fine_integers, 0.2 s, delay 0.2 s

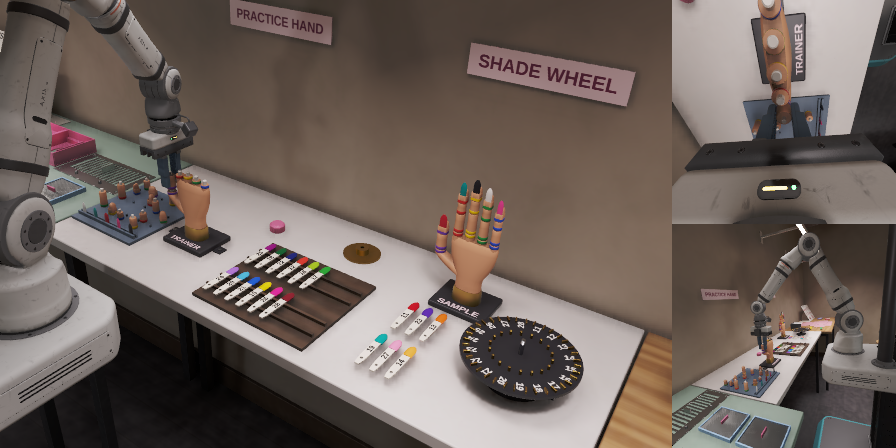R 502 137 935, 1 0 -100, -100 -1 -1, 20. Base. Camera -357 -896 1558, 72 49 -49, 58 -82 4
50247,13730,93522,-22243,22126,-140,1964,0,0,0

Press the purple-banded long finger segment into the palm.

50313,13746,92790,-22240,22123,-144,0,20,0,1
